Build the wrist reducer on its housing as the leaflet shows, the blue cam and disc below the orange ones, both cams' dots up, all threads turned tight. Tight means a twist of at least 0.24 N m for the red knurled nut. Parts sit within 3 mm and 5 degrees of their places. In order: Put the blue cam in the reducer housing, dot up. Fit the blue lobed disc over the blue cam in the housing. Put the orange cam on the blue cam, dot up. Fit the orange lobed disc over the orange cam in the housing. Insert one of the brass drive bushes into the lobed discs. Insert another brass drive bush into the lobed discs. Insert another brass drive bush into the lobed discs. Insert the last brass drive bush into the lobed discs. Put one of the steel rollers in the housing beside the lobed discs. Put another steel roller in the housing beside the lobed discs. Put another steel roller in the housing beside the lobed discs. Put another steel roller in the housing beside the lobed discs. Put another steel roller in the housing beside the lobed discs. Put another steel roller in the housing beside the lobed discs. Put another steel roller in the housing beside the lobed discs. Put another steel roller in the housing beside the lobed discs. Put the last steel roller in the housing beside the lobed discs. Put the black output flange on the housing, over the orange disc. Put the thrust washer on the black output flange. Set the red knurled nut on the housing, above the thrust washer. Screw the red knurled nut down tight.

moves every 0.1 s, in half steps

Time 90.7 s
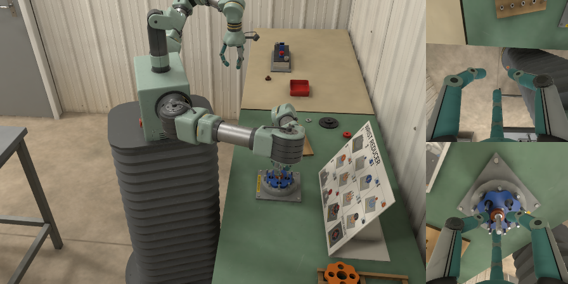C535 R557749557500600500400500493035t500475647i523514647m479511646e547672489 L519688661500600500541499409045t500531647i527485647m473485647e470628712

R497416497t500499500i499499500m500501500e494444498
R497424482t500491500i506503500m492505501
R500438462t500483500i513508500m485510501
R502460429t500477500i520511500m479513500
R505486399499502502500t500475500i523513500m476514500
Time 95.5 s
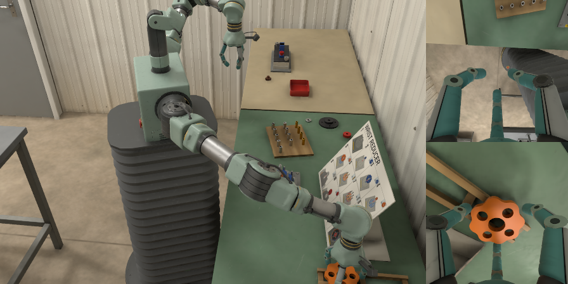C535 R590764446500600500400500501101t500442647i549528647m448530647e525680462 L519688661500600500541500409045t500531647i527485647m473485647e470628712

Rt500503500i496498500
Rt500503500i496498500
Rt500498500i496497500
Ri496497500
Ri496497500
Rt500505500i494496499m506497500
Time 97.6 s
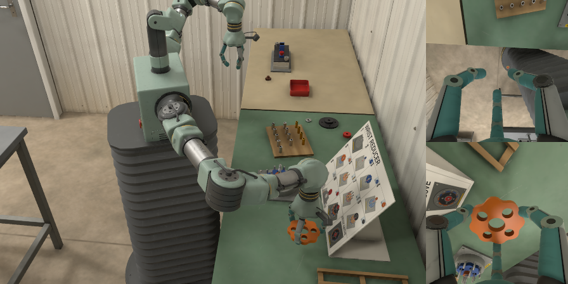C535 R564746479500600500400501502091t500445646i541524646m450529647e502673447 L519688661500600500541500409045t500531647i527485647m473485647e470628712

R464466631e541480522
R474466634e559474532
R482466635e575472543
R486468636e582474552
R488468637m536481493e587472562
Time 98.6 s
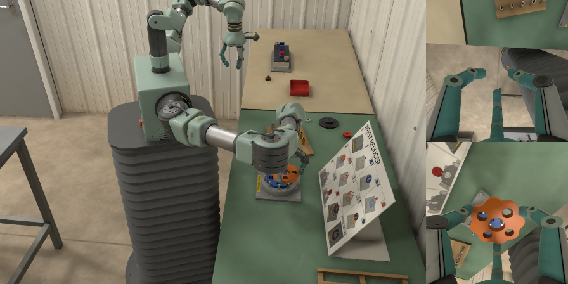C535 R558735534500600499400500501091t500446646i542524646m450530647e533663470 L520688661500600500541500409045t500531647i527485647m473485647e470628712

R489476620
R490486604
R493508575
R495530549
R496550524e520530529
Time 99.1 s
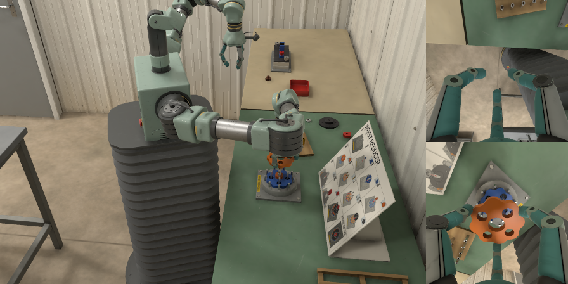C535 R557736556500600499400500501091t500446646i542524646m450530647e545663487 L519688662500600500541499409045t500531647i527485647m473485647e470628712

R498558508e513534519
R498558499e508530509
R499550497e504532506
R496532499e504524508
Re501516503
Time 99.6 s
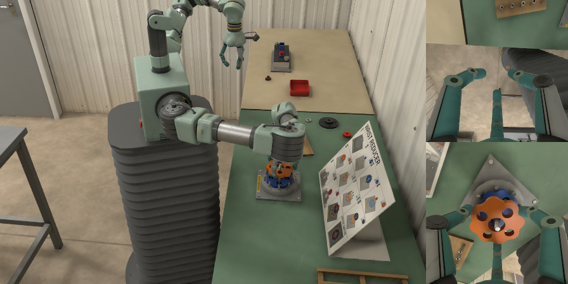C535 R557748556500600500400500501091t500446646i542524646m450530647e547670489 L519688661500600500541500409045t500531647i527485647m473485647e470629712

R496498501
hold
hold
hold
hold
R498506499501502498500
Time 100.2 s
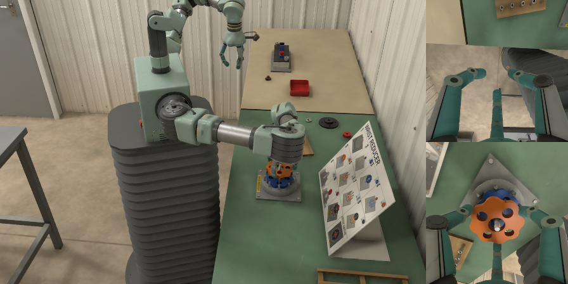C535 R557748556500600500400500501091t500446646i542524646m450530647e547671489 L519688661500600500541500409045t500531647i527485647m473485647e470629712

R499516497499502496500
R497524497500502494500
R497522497501502492500
R494516498501502492500
R494508498501502492500
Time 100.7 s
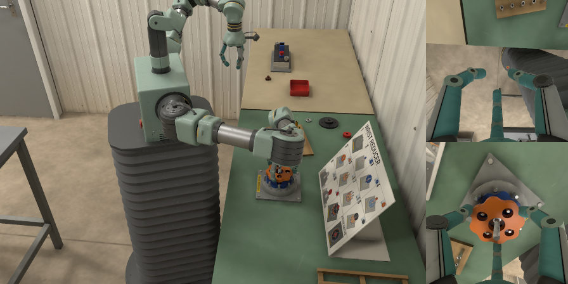C535 R557753556504600500400504503091t500446646i542524646m450530647e547674489 L519688661500600500541500409045t500531647i527485647m473485647e470629712

R496502501
hold
R500498500
R503496499
R505496497499500502500
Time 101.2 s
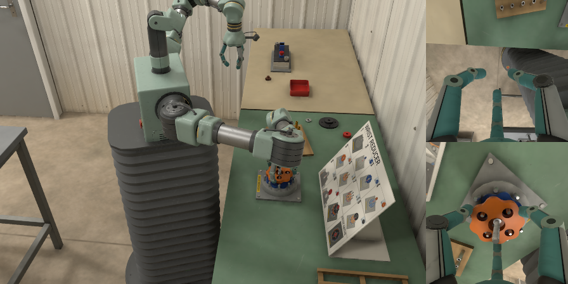C535 R557754556506600500400506503091t500446646i542524646m450530647e547675489 L519688661500600500541500409045t500531647i527485647m473485647e470629712

R503496499499500504500
R503496499500500506500
R503496499502500507500
R501498498502500507500
R498498499502500507500
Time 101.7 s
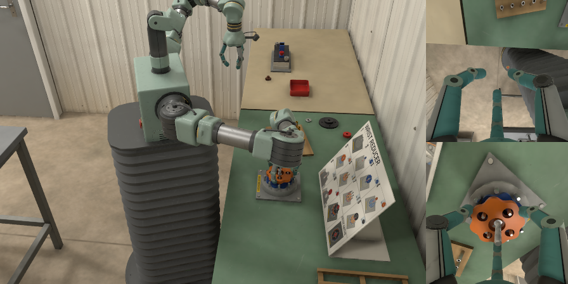C535 R557754556502600500400502503091t500446646i542525646m450530647e547675489 L519688661500600500541499409045t500531647i527485647m473485647e470629712

R498500499
hold
R496498499
hold
hold
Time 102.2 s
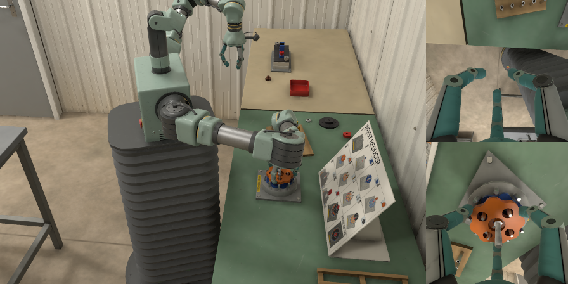C535 R557755556500600501400500503091t500446646i542524646m450530647e547676489 L519688661500600500541500409045t500531647i527485647m473485647e470629712

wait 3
R496494501
hold
hold
R498494499
hold
hold
R498500499
R498510499t501520498i474485494m527485497
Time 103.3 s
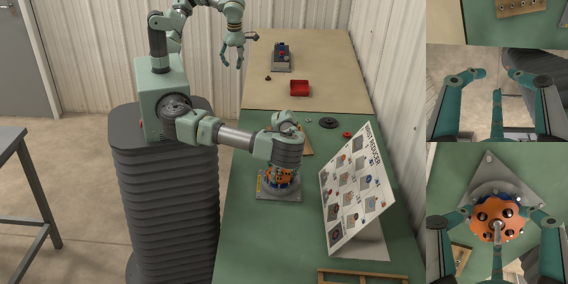C535 R557755556500600501400500503091t500446646i542524646m450530647e547676489 L519688661500600500541500409045t500531647i527485647m473485647e470629712

Rt500507500i491495499m509495500
Rt500499500i501500500m499500500
Rt500498500i501501500m498501500
Rt500497500i502501500m498501500
Rt500497500i503502500m497502500
Rt500497500i509505500m496502500
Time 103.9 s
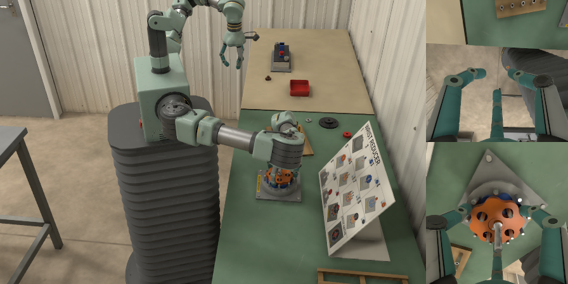C535 R557756556500600500400500503098t500442647i544526646m447531647e547677489 L519688661500600500541499409045t500531647i527485647m473485647e470629712

Ri510506500m497501500
Ri508504500m500499500
Ri502501500m503498500
R498496499i499499500m503498500
R498480499
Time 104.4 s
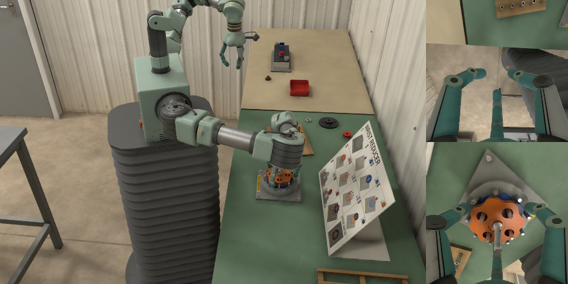C535 R557756556500600501400500503106t500440647i553531647m447531647e547677489 L519688661500600500541500409045t500531647i527485647m473485647e470629712

R498460499e500470500
R498440499
R499430502498500499500
R506430508
R515434518
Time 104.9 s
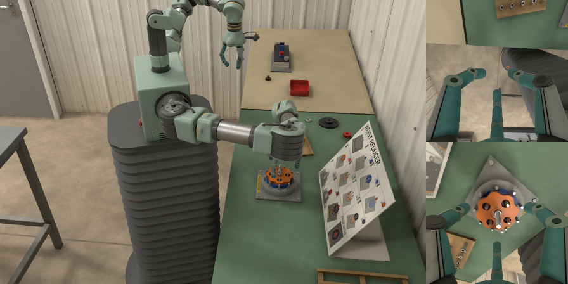C535 R558744557500600500400500503106t500440647i552530647m447531647e547669489 L519688661500600500541500409045t500531647i527485647m473485647e470628712

R533446536
R550460554
R565482573
R576496585
R578508592
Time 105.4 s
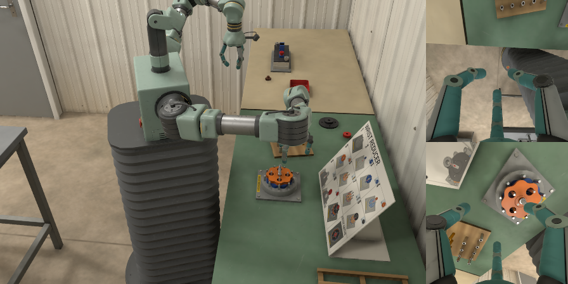C535 R571739570499600500400499503106t500440647i552530647m447531647e552665502 L519688661500600500541500409045t500531647i527485647m473485647e470628712

R576510596
R570512596
R563512592
R550520573
R535530553
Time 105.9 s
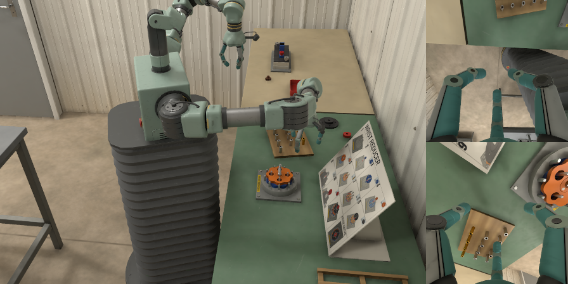C535 R584741588499600499400499503106t500440647i552530647m447531647e557668525 L519688662500600500541500409045t500531647i527485647m473485647e470628712

R520540529
R510540514
R502530501
hold
hold
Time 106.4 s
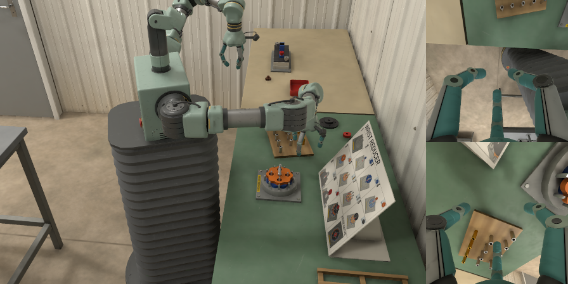C535 R587749592500600500400500503106t500440647i552530647m447531647e557673531 L519688661500600500541499409045t500531647i527485647m473485647e470628712

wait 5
R499498496
hold
hold
B501503499
R499496497 B502511494
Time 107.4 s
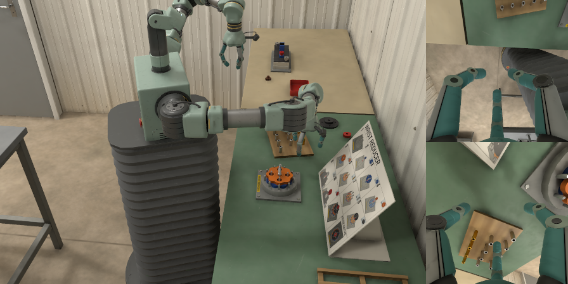C535 R587749592500600500400500503106t500440647i552530647m447531647e557674531 L519688662500600500541500409045t500531647i527485647m473485647e470628712

B505523488
B508536482
B511546478
B513554474
B514558472
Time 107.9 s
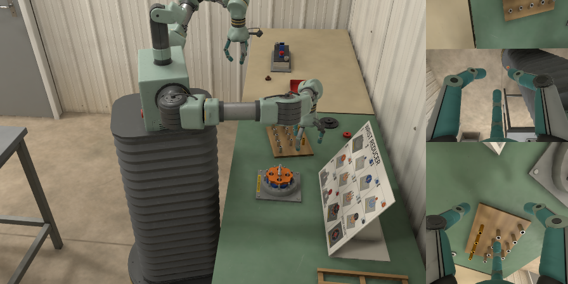C535 R589749602500600500400500510106t500440647i552530647m447531647e554674543 L525688675500600500535500406045t500531647i527485647m473485647e479628730

B514560471
R497498495 B513558471
B512553473
B511545478
B509535483
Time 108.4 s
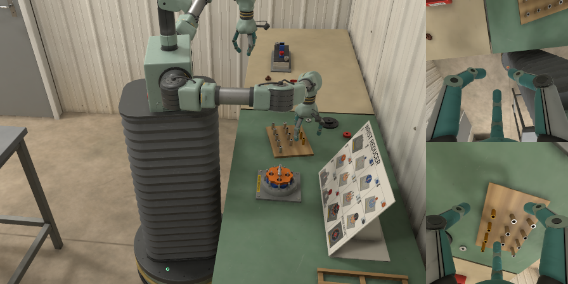C535 R591749617500600499402500519106t500440647i552530647m447531647e551674560 L535688697500600499526499404045t500531647i527485647m473485647e495628753

B505523489
hold
hold
hold
hold
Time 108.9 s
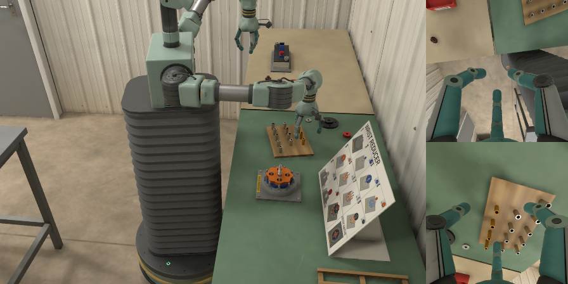C535 R592749619500600500402500521106t500440647i552530647m447531647e551673564 L537687699500600500524500403045t500531647i527485647m473485647e498628758

hold
hold
hold
hold
hold
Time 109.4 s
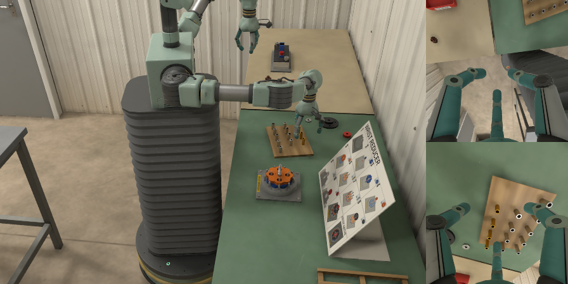C535 R592749621500600500402500521106t500440647i552530647m447531647e551674565 L538688701500600499525499403045t500531647i527485647m473485647e498628759

hold
hold
hold
R499506497t500503500i496498500m502498500
R497512495t500511500i490494500m509495500
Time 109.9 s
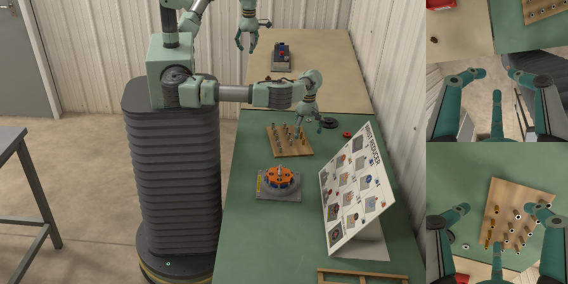C535 R592749620500600500402500521104t500440646i552530647m448530647e551674564 L537688700500600499524499403045t500531647i527485647m473485647e498628759

R498512493i490494500m509495500
Rt500508500i490494500m509495500
Rt500504500i490494500m510494500
Rt500504500i490494500m510494500
Rt500509500i490494500m510494500
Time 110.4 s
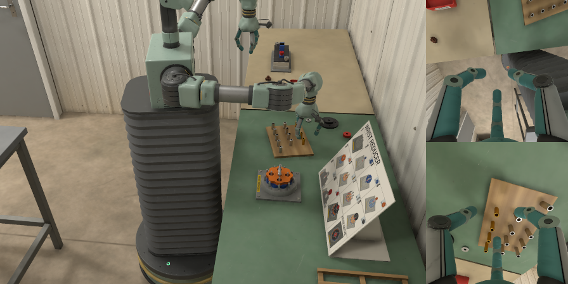C535 R592751619500600500402500521076t500452647i538522647m461523647e551675564 L537688700500600499524499403045t500531647i527485647m473485647e498628759

Rt500512500i489494500m511494500
R496498499t500512500i489494500m511494500
R496500499t500512500i489494500m511493500
R496502499t500512500i490494500m512493500
R498502499t500512500i495497500m506497499
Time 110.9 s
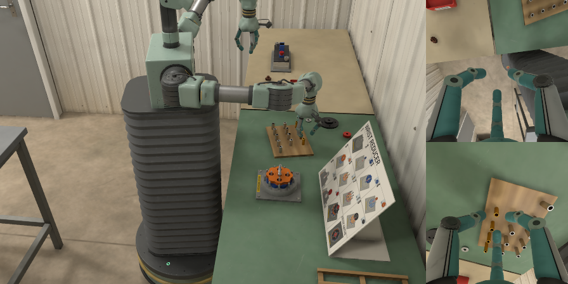C535 R592751619500600500402500521036t500471647i520512647m478512647e551675564 L537688700500600499524499403045t500531647i527485647m473485647e498628759

R498502499t500505500m503498499
R498502499t500503499i494496498m507496498
R496504499t500504500i498499500m502499500
Rt500504499i495497498m504498498
R497502497t500500501i501501501m499501501
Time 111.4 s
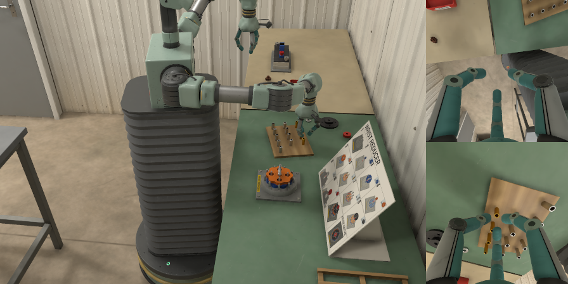C535 R592752620500600500402500521021t500480646i515509646m485509646e551676565 L537688700500600499524499403045t500531647i527485647m473485647e498628759

R499502497t500501501
R499504497t500501500i502501501
hold
R496502499
R496502499
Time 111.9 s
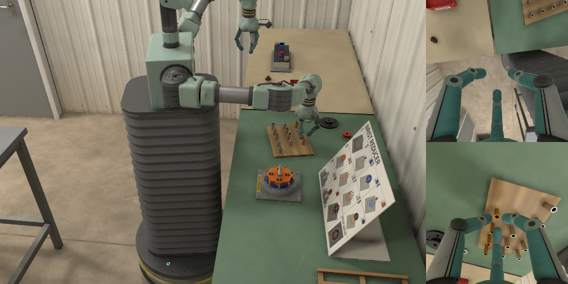C535 R592753619500600500402500521022t500481646i516509647m484510647e551676565 L537688700500600499524499403045t500531647i527485647m473485647e498628759

R496510499
R498522499
R498528499
R499530497t500501501i498499500m502499500
R497520497t500504501i495497500m505497500
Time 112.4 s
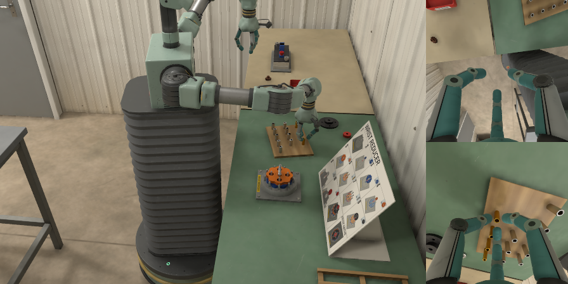C535 R592758620500600500402500521022t500482646i516509647m484510647e551679566 L537688700500600499524499403045t500531647i527485647m473485647e498628759

R497510497t500505500
R496500499501498498500t500506500i495497500m505497500
Rt500506500i495497500m505497500
Rt500505500i495497500m505497500
R499496497502498501500t500502498i497498498m503498498
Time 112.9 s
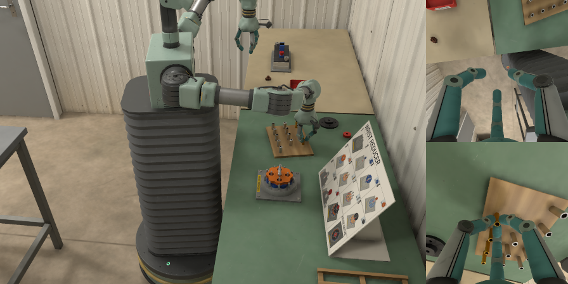C535 R592760620500600500402500520009t500488648i511506648m489506648e551680565 L537688700500600499524499403045t500531647i527485647m473485647e498628759

R499482497t500506496i491495494m508495494
R499462497500500500500t500510494i487492491m513492491
R495440490t500512494i486492491m514492491
R486432479500502500500
R475438454500500500500
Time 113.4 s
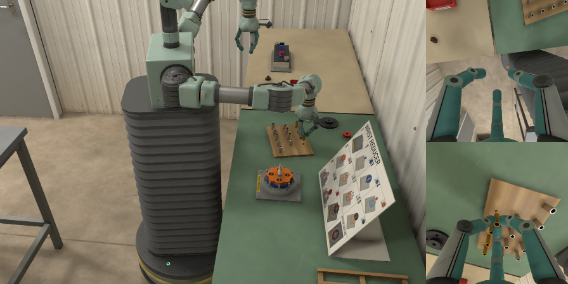C535 R592752619500600500402500520007t500489646i510505646m490506646e551675563 L537688700500600499524499403045t500531647i527485647m473485647e498628759

R464448430500496500500
R453458405500492500500
R444464387500492500500
R438466379502492501500
R437466377499492502500
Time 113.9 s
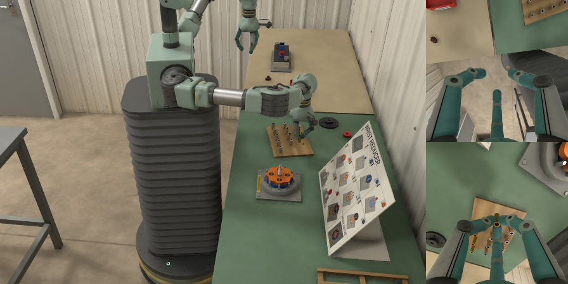C535 R582743599501600500401501516007t500489646i510505646m490506646e543668542 L537688700500600499524499403045t500531647i527485647m473485647e498628759

R437466377499492502500
R437466377499492502500
R436466379499492502500
R438466379500490500500
R440466380500490500500
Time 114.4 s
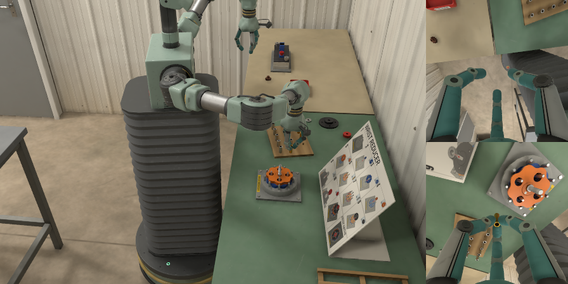C535 R569736573501600501400501510007t500489646i510505646m490506646e526663518 L537688700500600499524499403045t500531647i527485647m473485647e498628759

R439468382499492502500
R445478396499492502500
R454494414499492502500
R466516437
R477536455
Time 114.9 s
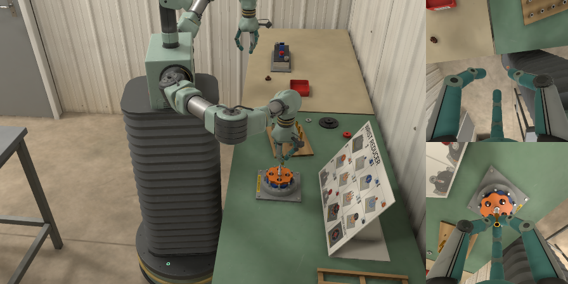C535 R558733552500600501400500503007t500489646i510505646m490506646e507663503 L537688700500600500524500403045t500531647i527485647m473485647e498628759

R485550474
R492554487498500499500
R495540496
hold
R497504501
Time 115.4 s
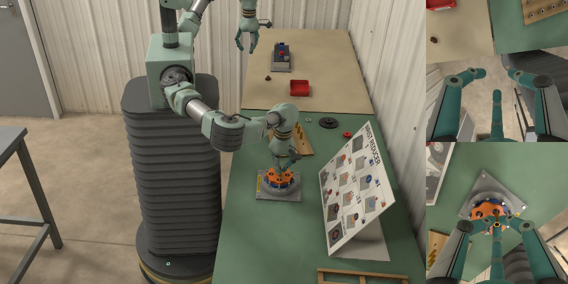C535 R556743548500600500400500503007t500489646i510505646m490506646e505668501 L537688700500600500524500403045t500531647i527485647m473485647e498628759

hold
hold
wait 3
R499498504
hold
hold
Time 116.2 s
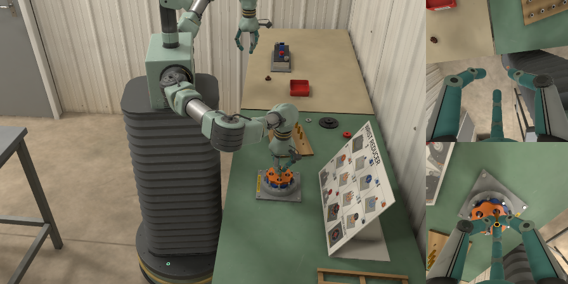C535 R556743548500600500400500503007t500489646i510505646m490506646e505668501 L537688700500600500524500403045t500531647i527485647m473485647e498628759

hold
R497496501
R497498501
R497502501501500503500
R497506501
R498508499
R498510499
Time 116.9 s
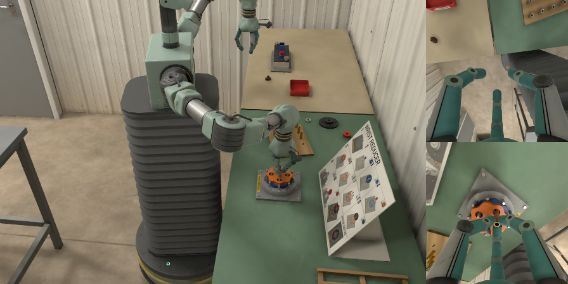C535 R556744548499600501400499503007t500489646i510505646m490506646e506668502 L537688700500600500524500403045t500531647i527485647m473485647e498628759

R498512499
R497512501
R497512501
R497512501
R497512501
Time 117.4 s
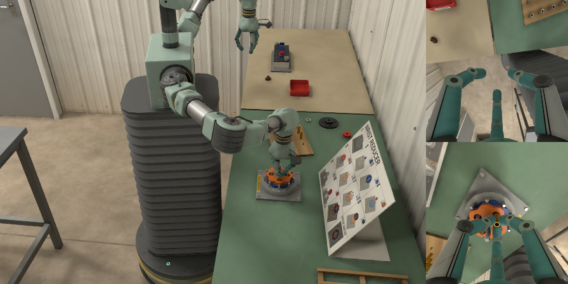C535 R556748548499600501400499503007t500489646i510505646m490506646e506670502 L537688700500600500524500403045t500531647i527485647m473485647e498628759

R497512501e512498508
R497512501e512498508
R497510501e510500507
R497512501
R497512501
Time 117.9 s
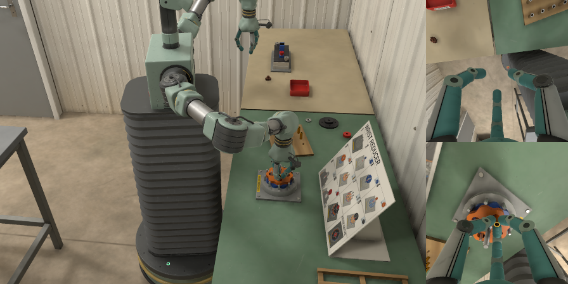C535 R556751548499600501400499503007t500489646i510505646m490506646e507670502 L537688700500600500524500403045t500531647i527485647m473485647e498629759

R497510501
R497510501
R497510501
hold
hold
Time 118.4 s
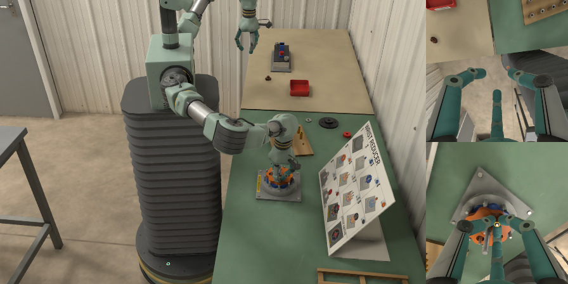C535 R556753548499600501400499503007t500489646i510505646m491506646e507671502 L537688700500600500524500403045t500531647i527485647m473485647e498629758

hold
R497498501500498500500t500510495i488492492m511493493
Rt500504498i494496497m505497497
Rt500499500i500501500m499500500
R499494502498498499500t500498500i501501500m499501500
R499476502t500497500i502502500m498501500
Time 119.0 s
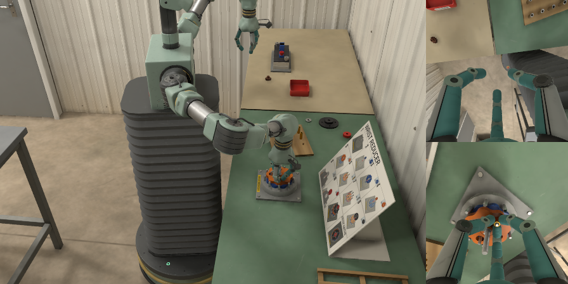C535 R556753548499600501400499502010t500487647i511506647m489507647e507671502 L537688700500600500524500403045t500531647i527485647m473485647e498629758

R499456502t500497500i503502500m497502500
R499434502
R502426507i502501500m498501500
R508424515t500499500
R516430528501502498500t500497500i503501500m497501500
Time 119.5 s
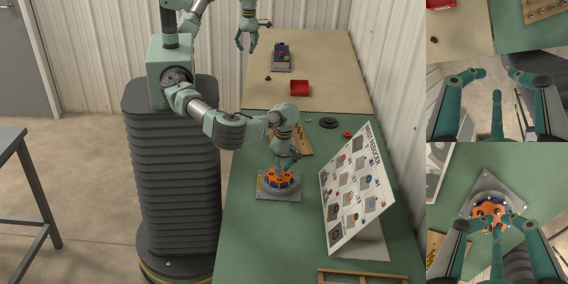C535 R556741549499600500400499502017t500484647i514508647m486508647e507666502 L537688700500600500524500403045t500531647i527485647m473485647e498629758

R531442548501512498500
R546456567500522500500
R558476588500528500500
R566492603500530500500
R567504614500530500500
